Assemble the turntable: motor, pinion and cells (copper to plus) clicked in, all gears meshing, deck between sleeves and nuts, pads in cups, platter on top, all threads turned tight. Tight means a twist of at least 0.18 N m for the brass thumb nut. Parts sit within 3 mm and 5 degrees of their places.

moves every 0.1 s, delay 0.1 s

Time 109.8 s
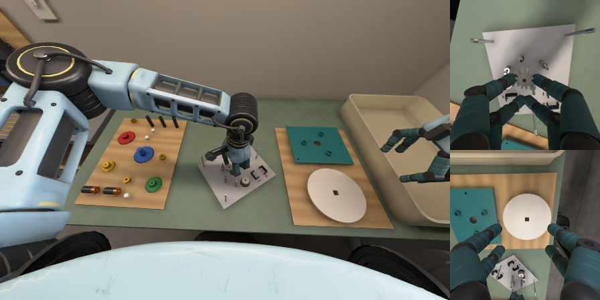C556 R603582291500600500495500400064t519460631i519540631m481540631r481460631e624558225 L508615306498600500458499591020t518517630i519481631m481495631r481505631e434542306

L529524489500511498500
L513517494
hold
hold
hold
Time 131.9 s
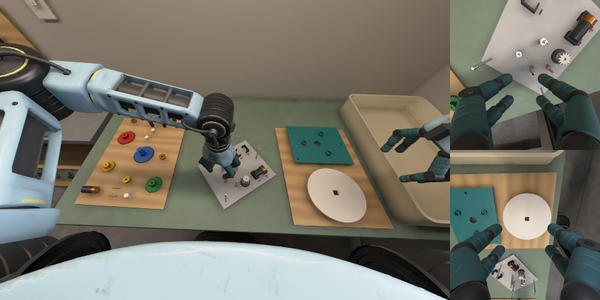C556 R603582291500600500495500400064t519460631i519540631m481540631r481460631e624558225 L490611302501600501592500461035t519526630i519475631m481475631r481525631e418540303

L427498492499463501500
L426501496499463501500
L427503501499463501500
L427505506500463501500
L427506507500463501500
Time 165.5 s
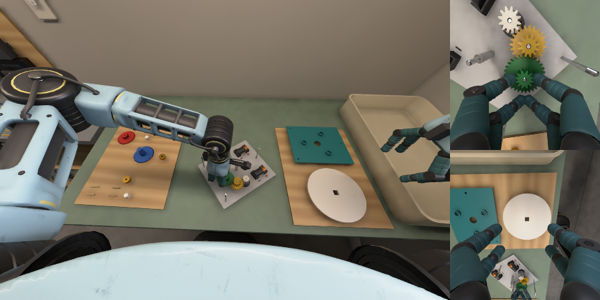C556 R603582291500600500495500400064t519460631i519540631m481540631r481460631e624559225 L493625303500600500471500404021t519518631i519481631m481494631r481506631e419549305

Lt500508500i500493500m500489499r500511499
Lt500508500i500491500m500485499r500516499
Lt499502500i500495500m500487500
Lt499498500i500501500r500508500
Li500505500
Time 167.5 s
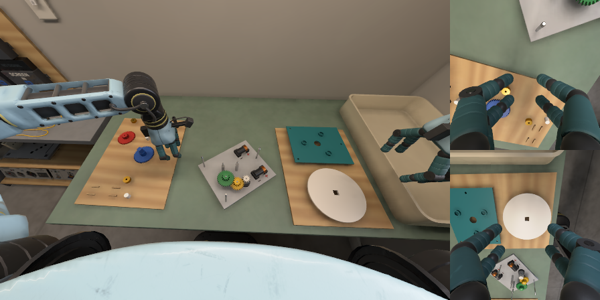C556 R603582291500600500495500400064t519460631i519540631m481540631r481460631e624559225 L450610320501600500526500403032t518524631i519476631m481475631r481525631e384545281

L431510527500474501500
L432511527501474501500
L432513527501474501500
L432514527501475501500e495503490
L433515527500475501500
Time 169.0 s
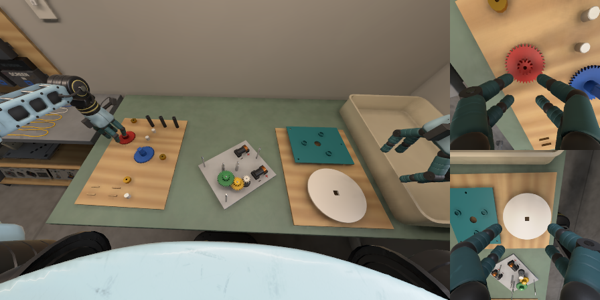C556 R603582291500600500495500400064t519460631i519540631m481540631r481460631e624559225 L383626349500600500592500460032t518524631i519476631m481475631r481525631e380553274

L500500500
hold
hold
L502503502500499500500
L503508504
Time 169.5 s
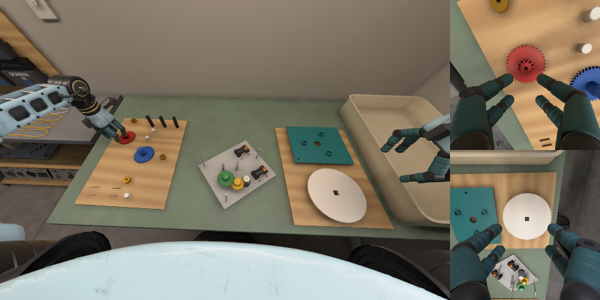C556 R603582291500600500495500400064t519460631i519540631m481540631r481460631e624559225 L383626349500600501592500460032t518524631i519476631m481475631r481525631e380553275

L503514504
L502518501m500502500r500499500
L501517500t500495499i500507499m500508498r500492498
L500514499t500496500i500504500m500505500r500495500
L500508499t500496500i500504500m500505500r500496500
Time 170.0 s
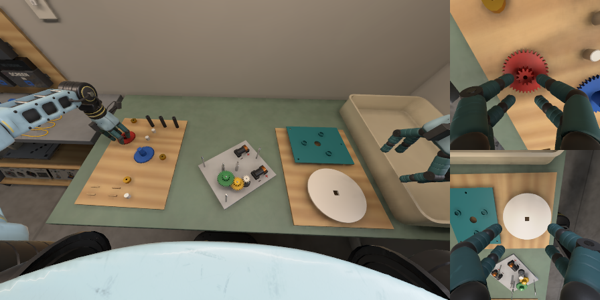C556 R603582291500600500495500400064t519460631i519540631m481540631r481460631e624559225 L384633351500600500592500461027t518522630i519478630m481479631r481521630e381555277

Lt500496501i500503501m500504501r500497501
Lt500501500i500504500m500504500r500496500
Li500499500m500505500r500496500
Lm500505500r500495500
Lm500505500r500496500
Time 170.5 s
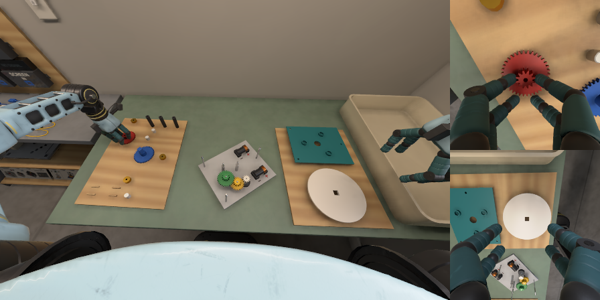C556 R603582291500600500495500400064t519460631i519540631m481540631r481460631e624559225 L384634351500600500592500461025t518521631i519480631m481485631r481516631e381556277

Lm500505500r500496500
Lm500505500r500495500
Lm500505500
Lm500505500r500495500
Lm500504500r500495500
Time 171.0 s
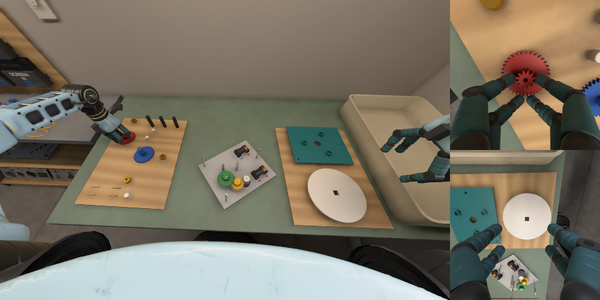C556 R603582291500600500495500400064t519460631i519540631m481540631r481460631e624559225 L384634351500600500592500461026t518521631i519479631m481492631r481510631e381556277

Lm500503500r500495500
Lt500497500i500505499m500506498r500495498
Lt500490497i500515495m500515492r500487493
Lt500496500i500504500m500502499r500497499
Lt500497499i500505499m500508497r500492497
Lt500491497i500514495m500517492r500483492
Lt500485494i500524490m500525485r500475486
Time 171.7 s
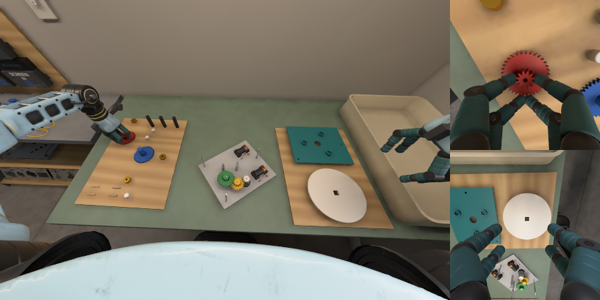C556 R603582291500600500495500400064t519460631i519540631m481540631r481460631e624559225 L384634351500600500592500461022t518520631i519481631m481494631r481507631e381556277

Lr500476486
L500498499i500523490r500476486
L502490498
L506480497500502500500
L518472492500507500500
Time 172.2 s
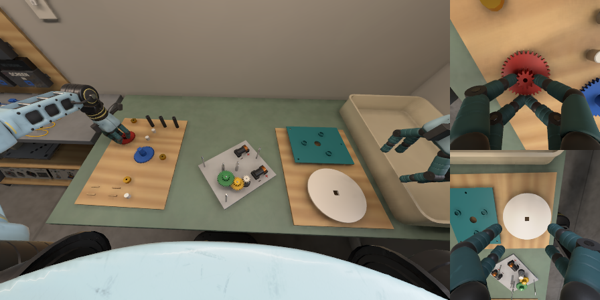C556 R603582291500600500495500400064t519460631i519540631m481540631r481460631e624559225 L384634351500600500592500461020t518518630i519482631m481495631r481506631e381555277

L533469487500513500500e494487489
L548469482500519500500
L559471478500523500500
L565474476499525500500
L568477475499526500500
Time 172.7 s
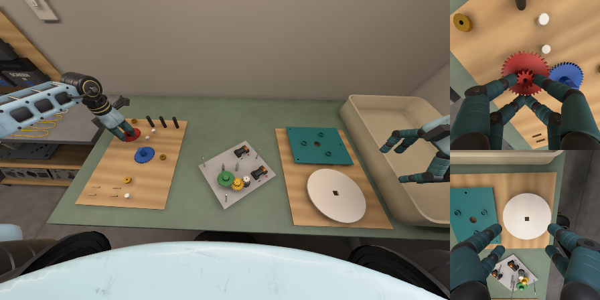C556 R603582291500600500495500400064t519460631i519540631m481540631r481460631e624559225 L399622345499600501583501444020t518518630i519482631m481495631r481506631e378552272

L570479475499527499500
L571482475499527499500e508490512
L572483475499528499500
L572485475499528500500
L572487475499528500500
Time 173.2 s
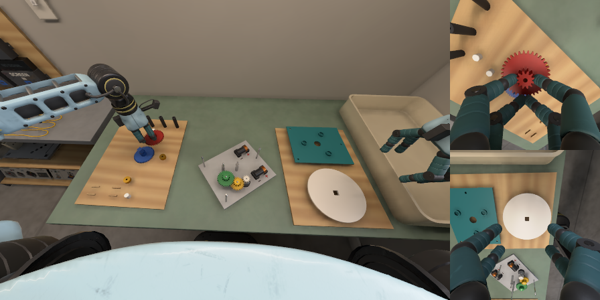C556 R603582291500600500495500400064t519460631i519540631m481540631r481460631e624559225 L428613335499600501555501416020t518518630i519482631m481495631r481506631e381547276

L573489475499528499500
L573492474499528499500e533489534
L574494475500528499500e540489536
L575497475500528499500e547491537
L574501475499527499500e550494535
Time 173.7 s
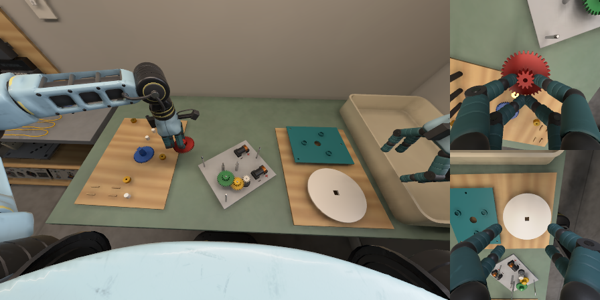C556 R603582291500600500495500400064t519460631i519540631m481540631r481460631e624558225 L459608325499600501516501401020t518518630i519482631m481495631r481506631e393543289

L570508476499526499500
L562515479500523499500
L545520484500517499500
L527521490500510498500
L512515495500505498500
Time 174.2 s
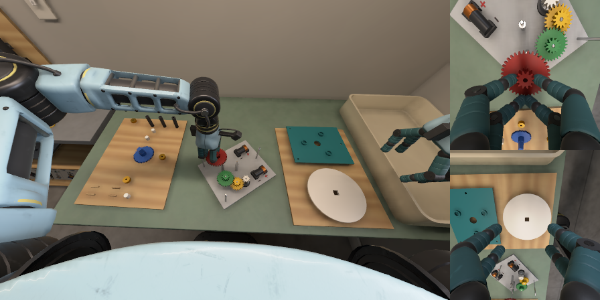C556 R603582291500600500495500400064t519460631i519540631m481540631r481460631e624559225 L487612316498600501481500402020t518518630i519482631m481495631r481506631e413543302

L504508498
hold
hold
hold
hold
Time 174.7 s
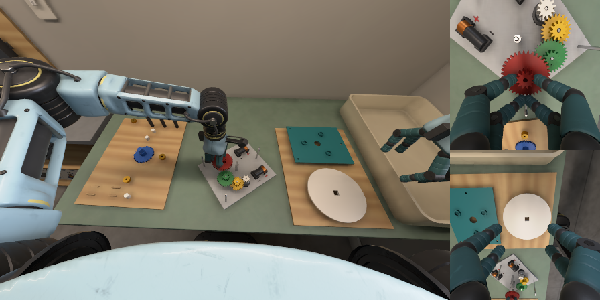C556 R603582291500600500495500400064t519460631i519540631m481540631r481460631e624559225 L491616315500600501476501403020t518518630i519482631m481495631r481506631e416545303

L499502499
L500504498
L500504498
L500503499
L499503499500500500500
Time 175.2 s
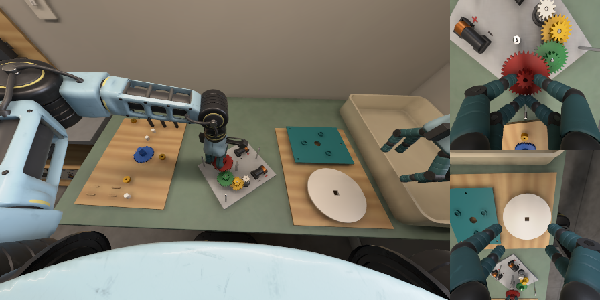C556 R603582291500600500495500400064t519460631i519540631m481540631r481460631e624559225 L491617315500600501476501403020t518518630i519482631m481495631r481506631e417545304

L499505499
L499506499
L499507499
L499506499
L499506499
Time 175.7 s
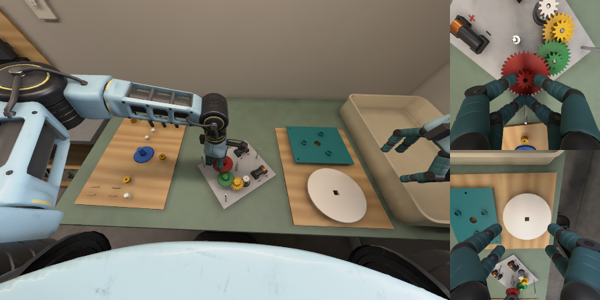C556 R603582291500600500495500400064t519460631i519540631m481540631r481460631e624559225 L491620315500600501476500403020t518518630i519482631m481495631r481506631e417546304

L499506499
L499507499
L499507499
L499506499
hold
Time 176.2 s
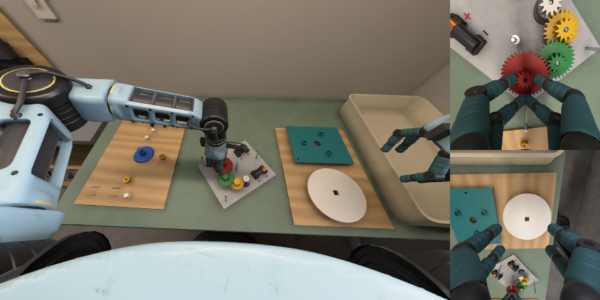C556 R603582291500600500495500400064t519460631i519540631m481540631r481460631e624559225 L491623315500600501476500403020t518518630i519482631m481495631r481506631e417548304

hold
hold
Lt500492497i500515494m500515492r500485492
Lt500499500i500503499m500503499r500497499
Lt500502500i500498500m500498500r500502500
Lt500503500i500496500m500496500r500504500
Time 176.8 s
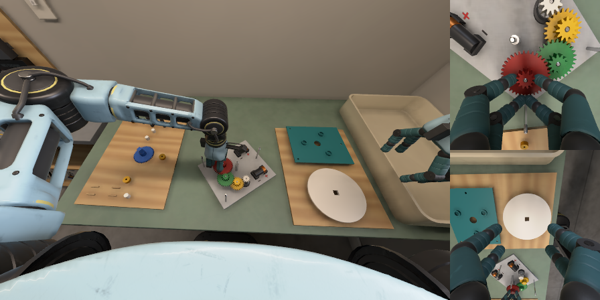C556 R603582291500600500495500400064t519460631i519540631m481540631r481460631e624559225 L491624315500600501476501403022t518520630i519482631m481494632r481507631e417548304

Lt500507500i500493500m500490499r500510499
Lt500508500i500492500m500484499r500515499
Lt500503501i500497501r500513500
Lt500497500i500501500m500491500
Lt500496500i500503500
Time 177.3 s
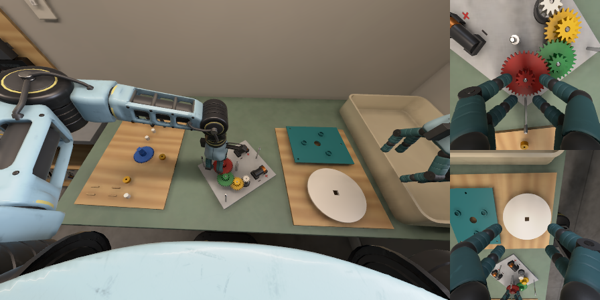C556 R603582291500600500495500400064t519460631i519540631m481540631r481460631e624559225 L491624315500600501476501403036t518527631i519474631m481479631r481521631e417548304

Lt500497500
L499495499
L498485499
L493475500500497500500t500499500i500502500m500502500r500498500
L481468501500493500500t500494498i500509497m500510497r500490497
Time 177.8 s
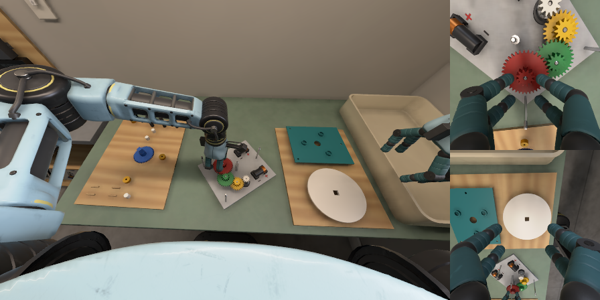C556 R603582291500600500495500400064t519460631i519540631m481540631r481460631e624559225 L491621315500600501477501403030t518523631i519477631m481477631r481523631e417548304

L466468504500487500500t500498499i500503499m500504499r500496499
L448474506500480500500t500493498i500511497m500511497r500489497
L435481508500474500500t500502501i500497501m500496501r500504501e446492468
L428489509500471500500i500496502e445497462
L425495509500469500500e449501458
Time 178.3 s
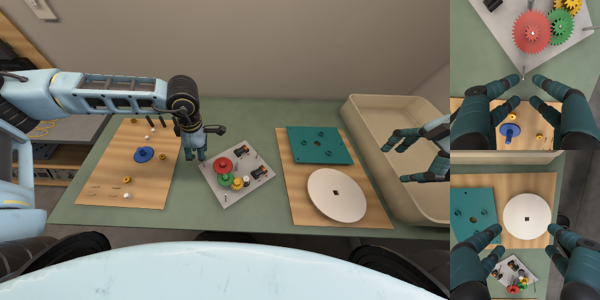C556 R603582291500600500495500400064t519460631i519540631m481540631r481460631e624559225 L472610317500600501502501400019t518519630i519483630m481484630r481516630e402543296

L425500509499469501500i500497501r500503501
L425504509499469501500
L425507509499469501500
L426510510500469501500
L427513510500470501500
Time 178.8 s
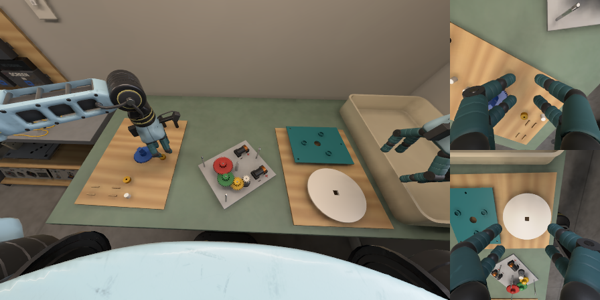C556 R603582291500600500495500400064t519460631i519540631m481540631r481460631e624559225 L441610322501600500546500411026t518521631i519479631m481479631r481521631e382546277

L429515510500471501500
L434517509500472501500
L443517508500476501500
L457517506500482501500
L471514503500488501500
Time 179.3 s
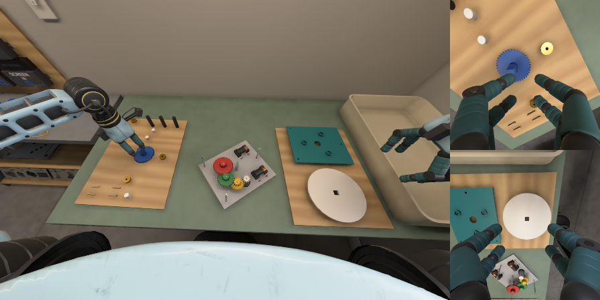C556 R603582292500600500495500400064t519460631i519540631m481540631r481460631e624559225 L413617327501600500577499436026t518521631i519479631m481479631r481521631e374551262

hold
L494503500
hold
hold
L500500499
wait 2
L501500499
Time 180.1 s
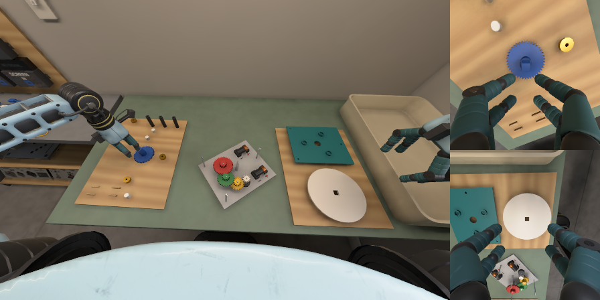C556 R603582292500600500495500400064t519460631i519540631m481540631r481460631e624559225 L408620327500600500582500442026t518521631i519479631m481479631r481521631e373552260

hold
hold
hold
L502503501
L504506503
L503512503
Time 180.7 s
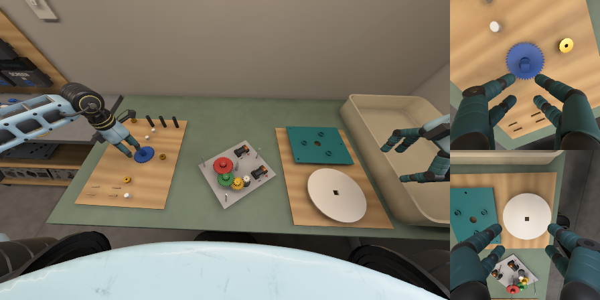C556 R603582292500600500495500400064t519460631i519540631m481540631r481460631e624559225 L409620328500600500582500442026t518521631i519479631m481479631r481521631e373552261

L502516502
L500519500
L500519499501499500500i500501500
Re500500501 L500516499t500496499i500507498m500506499r500493498e502499504
L500512499t500496500i500505500m500504500r500496500
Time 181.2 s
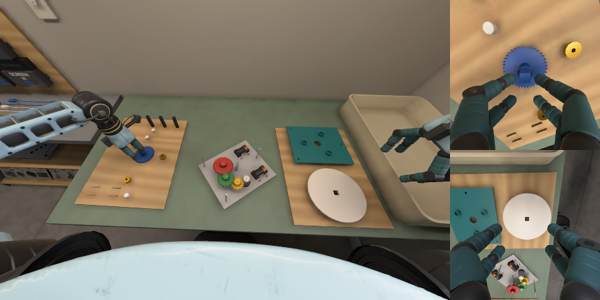C556 R603582291500600500495500400064t519460631i519540631m481540631r481460631e624559225 L409628328500600500582500443026t518521631i519479631m481479631r481521631e374553263

Li500504500r500496500
Lt500497501i500503501m500503501r500497501
Lt500497501i500504501m500503501r500496501
Lt500496500i500505500m500504500r500496500
Lt500495500i500501500m500505500r500495500
